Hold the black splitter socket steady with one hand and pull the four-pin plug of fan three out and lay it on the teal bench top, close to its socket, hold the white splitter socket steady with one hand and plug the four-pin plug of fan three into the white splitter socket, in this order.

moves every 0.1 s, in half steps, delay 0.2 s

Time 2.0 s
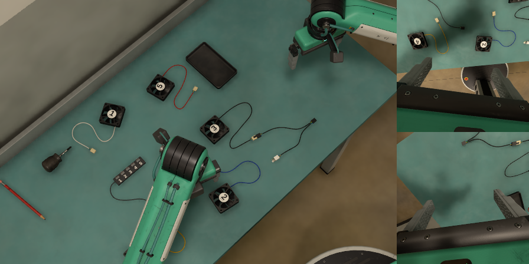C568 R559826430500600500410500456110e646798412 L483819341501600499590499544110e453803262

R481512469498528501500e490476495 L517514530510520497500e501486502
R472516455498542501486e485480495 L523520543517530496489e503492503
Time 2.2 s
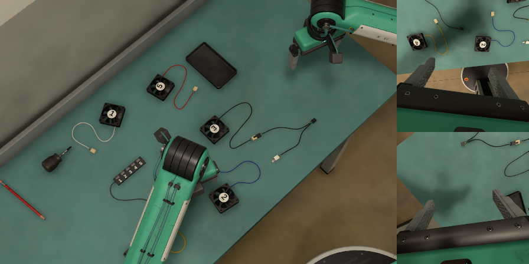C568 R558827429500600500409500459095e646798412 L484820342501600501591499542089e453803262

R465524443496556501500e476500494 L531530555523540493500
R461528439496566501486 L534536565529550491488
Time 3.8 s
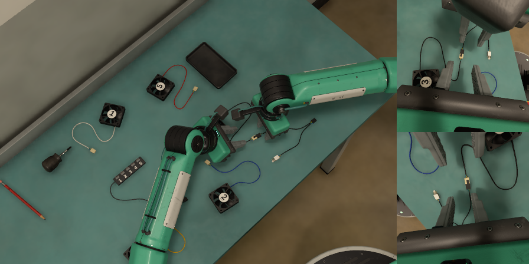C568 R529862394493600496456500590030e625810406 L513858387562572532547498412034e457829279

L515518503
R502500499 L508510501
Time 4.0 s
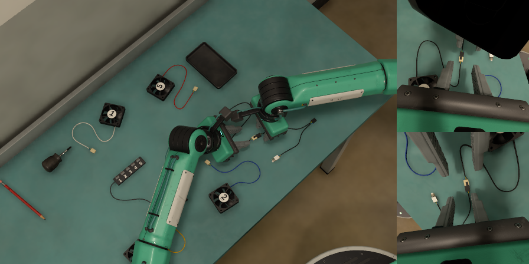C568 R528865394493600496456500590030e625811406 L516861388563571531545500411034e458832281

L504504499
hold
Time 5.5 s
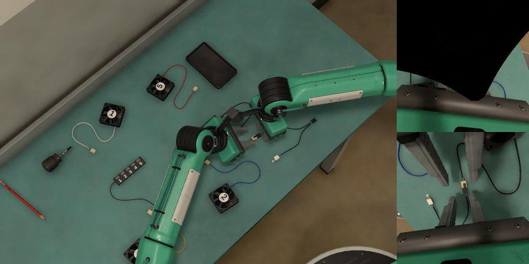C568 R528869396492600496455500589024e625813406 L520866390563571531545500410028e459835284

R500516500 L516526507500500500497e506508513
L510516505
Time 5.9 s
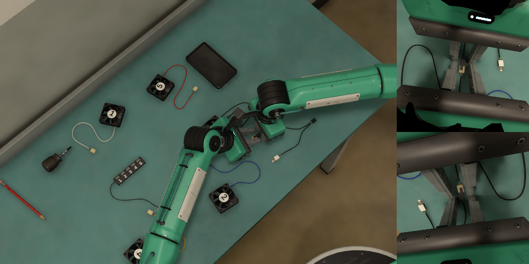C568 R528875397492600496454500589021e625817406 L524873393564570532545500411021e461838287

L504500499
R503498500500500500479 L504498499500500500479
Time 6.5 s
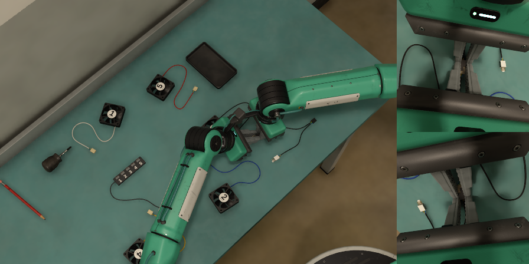C568 R528875397492600496454500589009e625817406 L524874393564570532545500411009e461838287

hold
L499498496
L495498494
L491498492
L485498492
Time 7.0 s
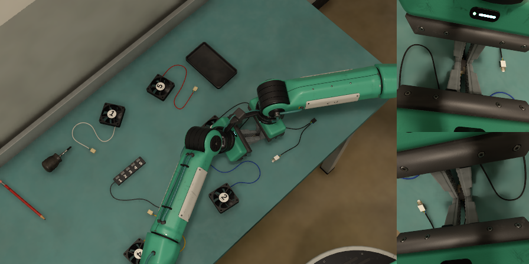C568 R528875397492600496454500589009e625817406 L524874393564570532545500411009e461838287

L480496488
L476496487
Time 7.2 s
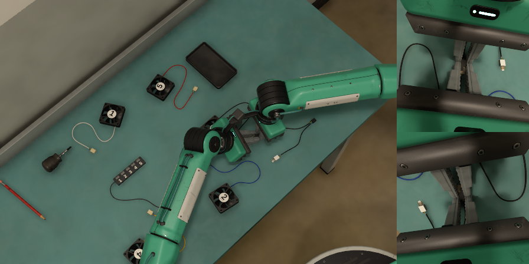C568 R527875396491600496454500589009e625817406 L524874392564570532545500411009e461839286

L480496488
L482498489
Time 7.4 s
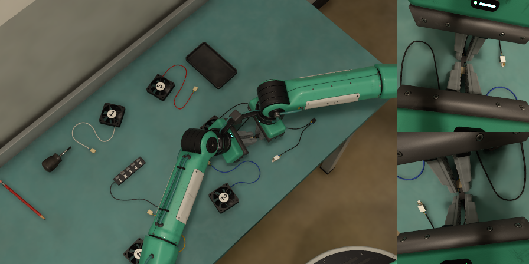C568 R528875397492600496454500589009e625817406 L521874391564570532545500411009e460838285

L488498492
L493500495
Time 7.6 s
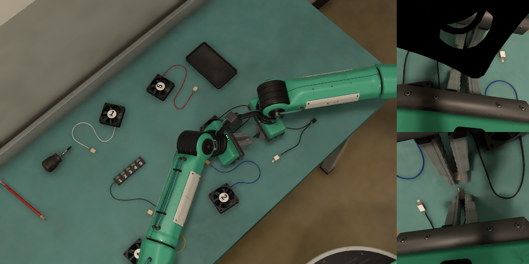C568 R528875397492600496454500589009e625817406 L519874390564570532545500411009e460838283

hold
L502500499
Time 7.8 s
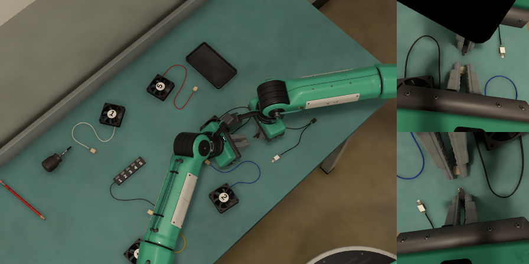C568 R528875397492600496454500589009e625817406 L517874389564570532545500411010e459838282

hold
hold
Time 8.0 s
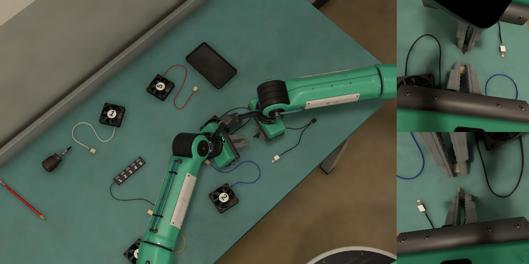C568 R528875397492600496454500589009e625817406 L517874389564570532545500411010e459838282

L502498499501500502521
hold
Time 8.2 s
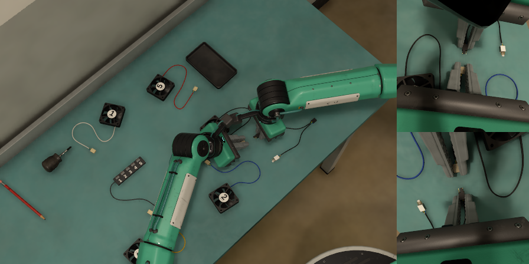C568 R528875397492600496454500589009e625817406 L517874389564570532545500411009e459838282

hold
L504498499
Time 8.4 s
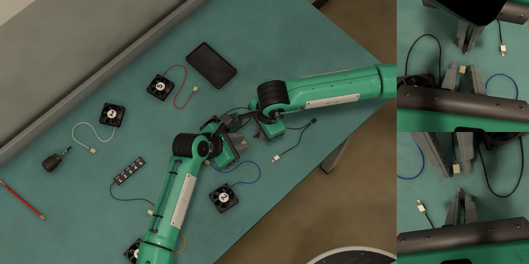C568 R528875397492600496454500589009e625817406 L517874389563570532545500411030e459838281

R503498497500500500519 L502498499
L496494495499500498500
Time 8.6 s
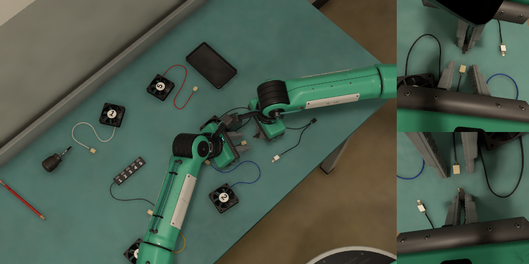C568 R528875397492600496454500589009e625817406 L517874389563570532545500411030e459838281

R502496499 L485490492497498500500
R499490498 L471486488493498498500
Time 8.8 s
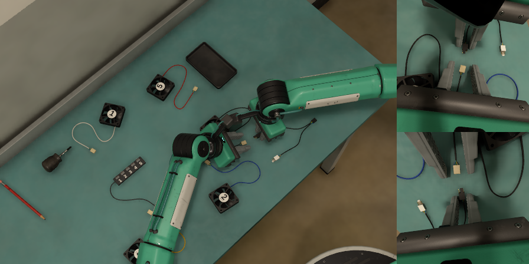C568 R528875397492600496454500589026e625817406 L516874389563570532545500411030e459838281

R496484495502500499500 L457484484489498496500
R485480489503500495500 L448484482485498497500
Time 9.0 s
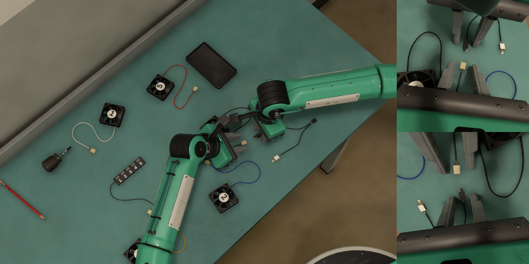C568 R528875397492600496454500589028e625817406 L514873388563571532546499411030e459837280

R471480485504500492500 L445486484483496496500e496480501
R466486482505500493500 L449488486483496496500
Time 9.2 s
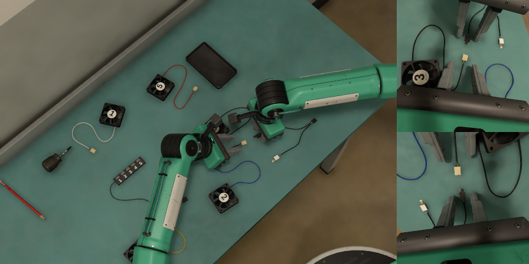C568 R527873396493600497454500589028e624816405 L509872386564571529546494412030e458836279

R468496480503500495497 L457490489483498496500
R477502485502500496500 L471494493487498498500
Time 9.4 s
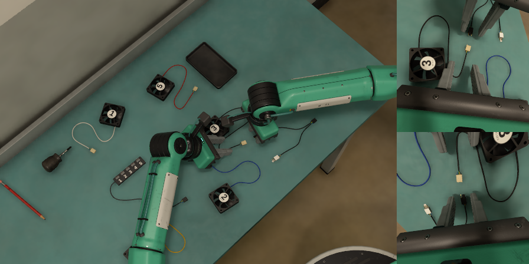C568 R523871394496600498454500589028e619814403 L503870385565572525548487413030e458834278

R486504493502500496500 L483496496492498499500
L495496497
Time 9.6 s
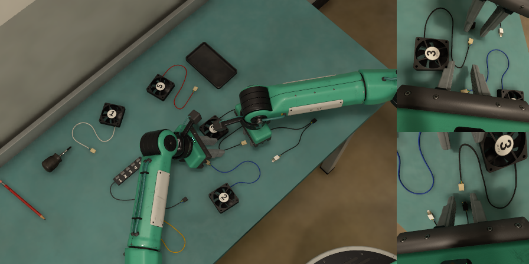C568 R519871392498600499454500589025e614813400 L498870384566572521548481414030e457833279

hold
L503498500
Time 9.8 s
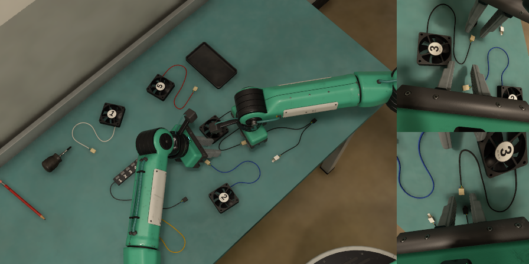C568 R518872392500600499454501589025e611813399 L496869383566572520548479415030e457833279

hold
hold
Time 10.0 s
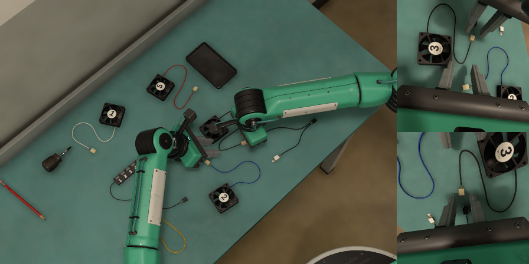C568 R518872392500600500454500589025e611813398 L496869383566572520548479415030e457832279

hold
R503504497501506502500
R505510496501514502497
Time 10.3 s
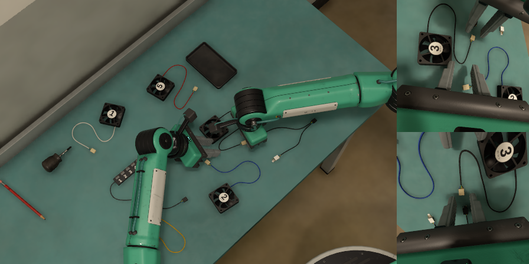C568 R518872392500600500454500589025e611813399 L496869383566572520548479415030e457832280

R505512496500516500500
R504510499500516500500
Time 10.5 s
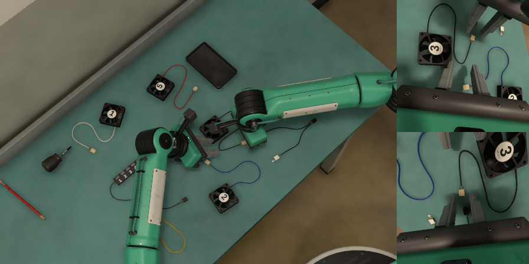C568 R518873392499600500457500590025e611813399 L496869383566572520548479415030e457832280

R503508500
R503504500500504500500
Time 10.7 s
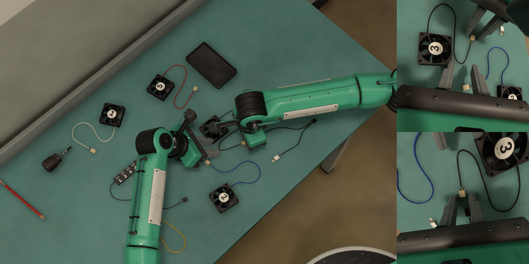C568 R518874391500600500463500593022e611814399 L496869383566572520548479415030e457832280

hold
R503498497500500500497
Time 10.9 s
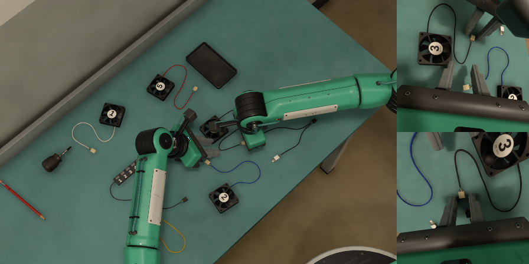C568 R518875392499600500465500594022e611815399 L496869383566572520548479415030e457832280

R503498497501500502478
hold
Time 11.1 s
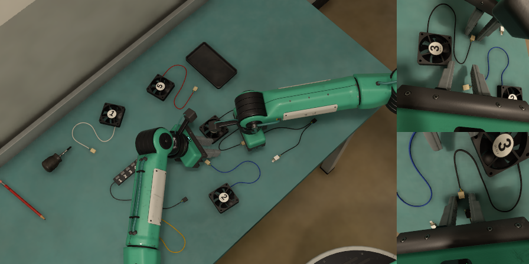C568 R518875392500600500466500594022e611815399 L496869383566572520548479415030e457832280

R503498500500500500500
hold
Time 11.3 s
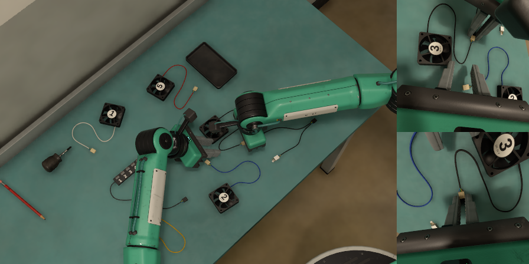C568 R518875391499600500466499594009e611815399 L496869383566572520548479415030e457832280

hold
hold
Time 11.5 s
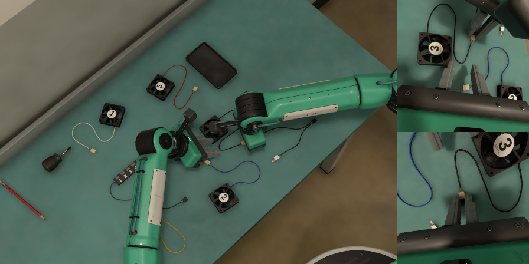C568 R519875392499600500466500594009e612815399 L496869383566572520548479415030e457832280

R502494499 L504494499493498498500
R502488499503498503500 L504492499485494497500
R502480499511492509500 L507486496472486492500
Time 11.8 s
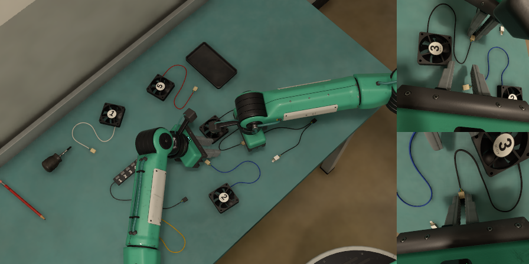C568 R518875391500600500466500594009e611815399 L496869383566572520548479415030e457832280

R503474497520486517500 L512480492460474487500
R503466497530478527500 L518472487449460480500
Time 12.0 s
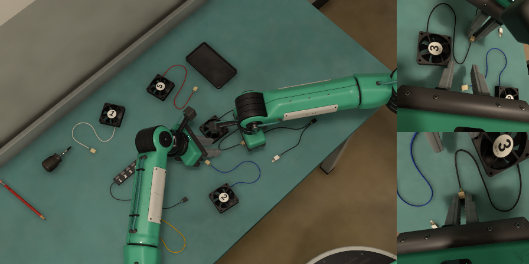C568 R518874391499600501465499594009e612814399 L497869383567572517550474417030e458832281

R500460497538470539500 L523468483441448474500e496486495
R500456494540464550500 L528462484439440465500e493488482
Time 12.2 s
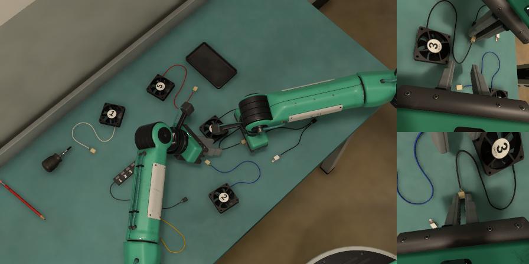C568 R518872391493599508461490591009e614812401 L498867383569571513555460427030e458831283

R502454493539462559500 L534456487439436460500e492494472
R502454493532462565500 L539454496444434453500e493500464
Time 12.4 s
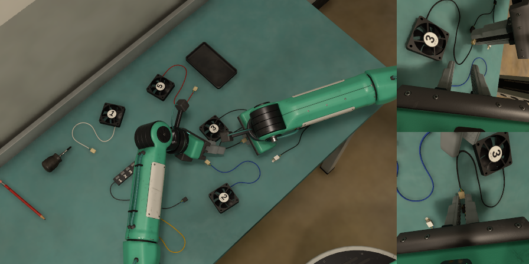C568 R518868391478595520454471584009e620808404 L500864381573567511562441449030e457830282

R502456493526460567500 L542452503449434449500
R503460495520460570500 L545458509455434444500
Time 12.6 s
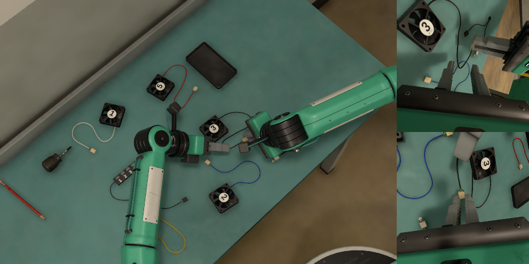C568 R518863390455584529451449571009e629807408 L503859380579559515561423480030e456829279

R505462496516460571500 L544464515462436440500
R505468496508464564500e595634495 L539478514472442445500
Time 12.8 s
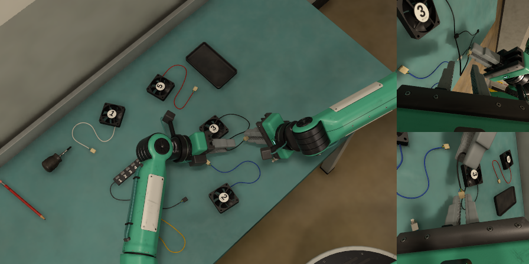C568 R518858390432567529456431558009e640811411 L507854380584548525547412510030e456829274

R504476499501470554500e573644478 L533488514480452454500e506540458
R503486503500480540500e548620473 L523496509488466468500e511550472
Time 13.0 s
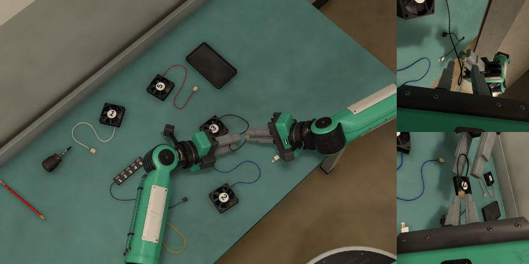C568 R518854389413546520468418547009e651822413 L512851382585534540522408532030e455830268

R501492504499488524500e526582475 L515500505496480480500e510542484
R501496504499496511500e511544485 L507498502499490490500e506522495
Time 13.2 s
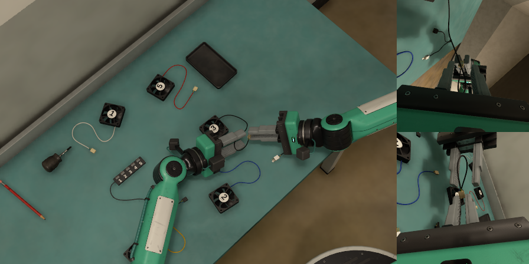C568 R519851388404528510479412543009e659836411 L515849384581524553499409542030e456833263

R503498503498500504500
R503500500 L503496500
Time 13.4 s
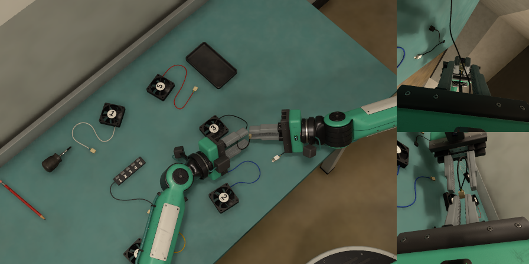C568 R519850388402518505485411542009e662845408 L517850384579519559489411544030e457838260

L503498500500500500500
hold
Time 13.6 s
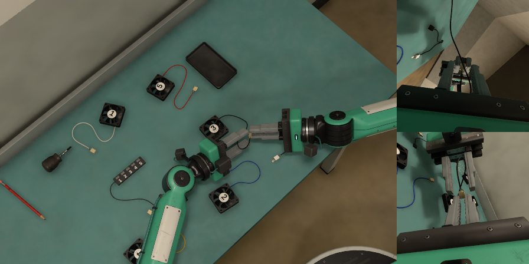C568 R519850389402517505487410543009e663847408 L517850384578518560486411544030e457839260

hold
L504498502501500502497
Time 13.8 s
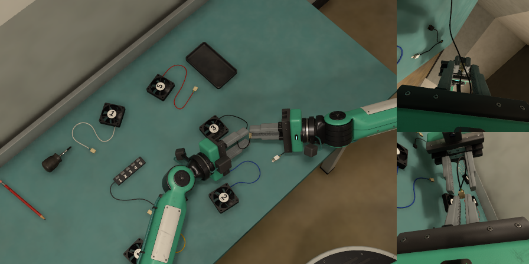C568 R519850389402517505487411543009e663847408 L517850384578517560486411544030e457839260

L507498502
L508500504501500502497
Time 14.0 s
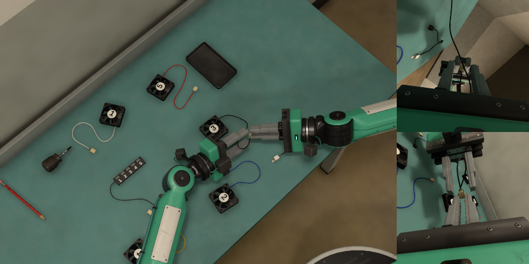C568 R519850389402517505487411543009e663847408 L517850384578517560486411544030e457839260

L508500504501500502494
hold
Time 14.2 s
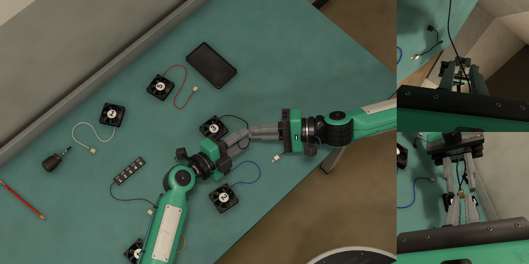C568 R519850389402517505487411543009e663847408 L518850385578518560487411543024e457839261

L504498502
L503498500500500500490
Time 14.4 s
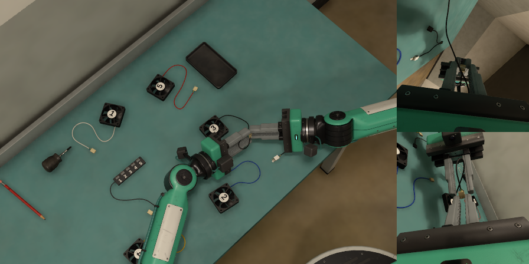C568 R519850389402517505487411543009e663847408 L518850385578518560487411543021e457839261

L503498500500500500490
L502498499500498500492
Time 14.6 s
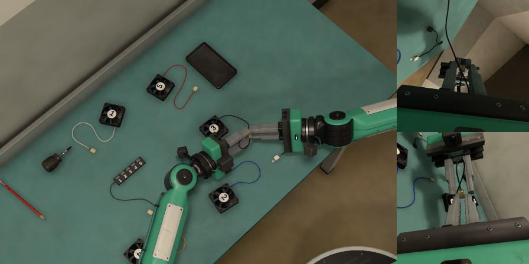C568 R519850389402517505487411543009e663847408 L518850386578518560487411543017e457839261

L503498497500500500492
L502498499500500500492
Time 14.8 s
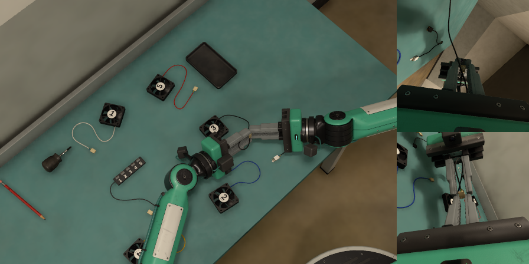C568 R519850389402517505487411543009e663847408 L518850386578518560487411543017e457839262

hold
hold
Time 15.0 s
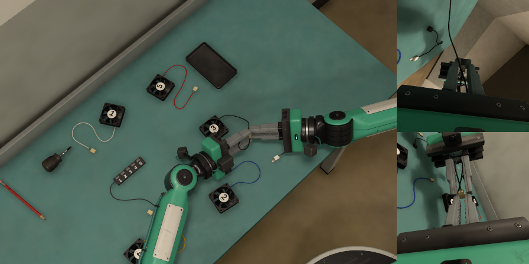C568 R519850389402517505487411543009e663847408 L518850386578518560487411543016e457839261

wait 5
L503496497500500500510
L503496497500500500505
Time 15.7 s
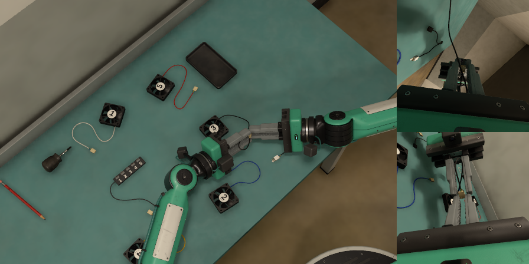C568 R519850389402517505487411543009e663847408 L518850386578518560487411543016e457839261

hold
L503498497500500500478
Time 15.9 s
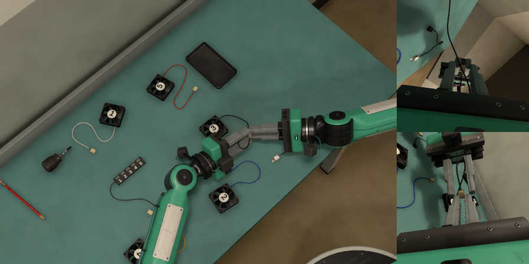C568 R519850389402517505487411543009e663847408 L518850385578518560487411543026e457839261

hold
hold
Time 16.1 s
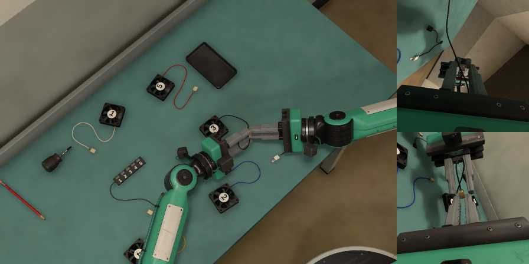C568 R519850389402517505487411543009e663847408 L518850385578518560487411543011e457839261

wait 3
R503498500500500500517
hold
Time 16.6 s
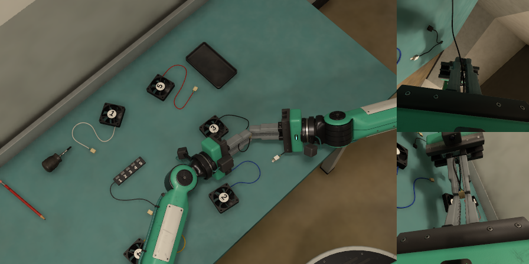C568 R519850389402517505487411543009e663847408 L518850385578518560487411543009e457839261

hold
R502498499
